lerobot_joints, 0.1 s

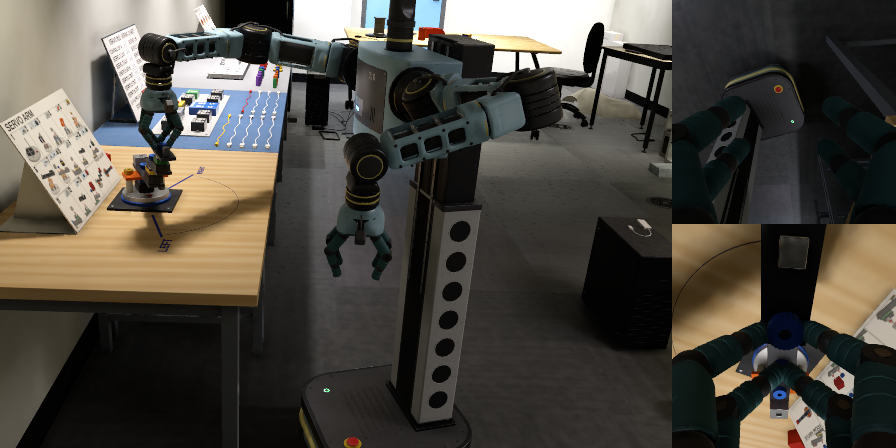R joints 99 21 -98 62 -85 92 -153, 590 -152 216, 2 -8 -100, 98 22 0, 18, tips 18 -16 130, 19 18 130, -19 3 130, -19 -6 130. L joints 52 114 -69 122 -74 72 -14, 283 440 135, -6 -16 -98, 94 -35 0, 54, tips 19 35 131, 19 -35 131, -19 -35 131, -19 35 131. Torso joints 702. Base. Camera 691 1514 674, -30 -88 -37, -95 30 6
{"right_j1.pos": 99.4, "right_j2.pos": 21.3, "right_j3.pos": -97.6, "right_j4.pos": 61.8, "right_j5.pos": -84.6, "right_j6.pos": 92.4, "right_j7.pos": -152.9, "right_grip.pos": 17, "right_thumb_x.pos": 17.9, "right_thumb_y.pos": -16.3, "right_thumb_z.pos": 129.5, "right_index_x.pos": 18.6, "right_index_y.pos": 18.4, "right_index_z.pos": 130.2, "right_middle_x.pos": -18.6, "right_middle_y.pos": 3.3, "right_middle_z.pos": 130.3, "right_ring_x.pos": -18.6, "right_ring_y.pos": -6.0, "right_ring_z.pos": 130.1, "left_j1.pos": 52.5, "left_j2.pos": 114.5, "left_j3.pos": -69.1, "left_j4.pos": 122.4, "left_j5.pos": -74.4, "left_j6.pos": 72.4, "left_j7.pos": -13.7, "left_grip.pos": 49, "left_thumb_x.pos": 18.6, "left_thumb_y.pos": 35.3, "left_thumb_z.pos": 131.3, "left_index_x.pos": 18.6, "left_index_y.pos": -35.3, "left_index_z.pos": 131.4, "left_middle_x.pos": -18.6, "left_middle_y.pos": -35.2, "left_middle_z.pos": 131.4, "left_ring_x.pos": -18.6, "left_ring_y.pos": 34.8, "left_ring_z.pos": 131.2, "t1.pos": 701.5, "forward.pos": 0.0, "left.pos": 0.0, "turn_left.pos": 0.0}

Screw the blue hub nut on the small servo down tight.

{"right_j1.pos": 99.5, "right_j2.pos": 21.3, "right_j3.pos": -97.7, "right_j4.pos": 61.7, "right_j5.pos": -84.2, "right_j6.pos": 93.0, "right_j7.pos": -145.5, "right_grip.pos": 3, "right_thumb_x.pos": 18.4, "right_thumb_y.pos": 7.6, "right_thumb_z.pos": 117.6, "right_index_x.pos": 18.6, "right_index_y.pos": -19.5, "right_index_z.pos": 107.2, "right_middle_x.pos": -18.6, "right_middle_y.pos": -31.6, "right_middle_z.pos": 101.3, "right_ring_x.pos": -18.6, "right_ring_y.pos": 28.9, "right_ring_z.pos": 103.2, "left_j1.pos": 52.5, "left_j2.pos": 114.5, "left_j3.pos": -69.1, "left_j4.pos": 122.4, "left_j5.pos": -74.4, "left_j6.pos": 72.4, "left_j7.pos": -13.6, "left_grip.pos": 49, "left_thumb_x.pos": 18.6, "left_thumb_y.pos": 34.6, "left_thumb_z.pos": 131.5, "left_index_x.pos": 18.6, "left_index_y.pos": -35.3, "left_index_z.pos": 131.5, "left_middle_x.pos": -18.6, "left_middle_y.pos": -35.3, "left_middle_z.pos": 131.5, "left_ring_x.pos": -18.6, "left_ring_y.pos": 35.1, "left_ring_z.pos": 131.2, "t1.pos": 701.5, "forward.pos": 0.2, "left.pos": -0.2, "turn_left.pos": 0.0}
